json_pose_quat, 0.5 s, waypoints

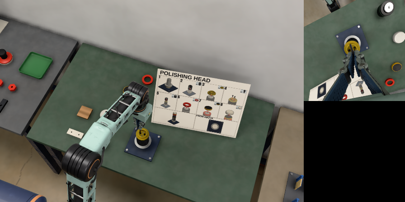R 464 -109 220, 0 0 -100, 31 95 0, 3. Base. Camera -153 -289 1614, 47 10 -88, 20 -98 0
{"arm": {"position": [0.464, -0.109, 0.220], "rotation": [0.000, -0.157, -0.988, -0.001], "gripper": 0.003}, "base": [0.000, 0.000, 0.000]}

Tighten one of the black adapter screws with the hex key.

{"arm": {"position": [0.466, -0.107, 0.219], "rotation": [0.003, -0.619, -0.785, 0.000], "gripper": 0.000}}
